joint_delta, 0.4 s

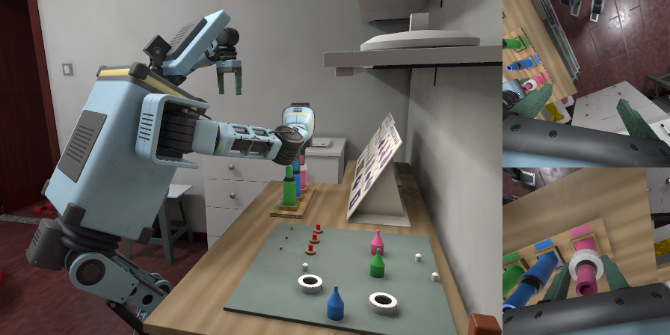R joints 105 14 -60 64 64 -106 104, 635 -124 117, 0 0 -100, 88 48 0, 51. L joints 146 24 -76 84 113 -115 68, 484 120 403, 0 0 -100, 0 100 0, 110. Torso joints 355. Base. Camera -384 -1179 476, 58 78 -24, 80 -60 -3

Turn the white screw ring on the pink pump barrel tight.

R500500499500500500495515 B500500500
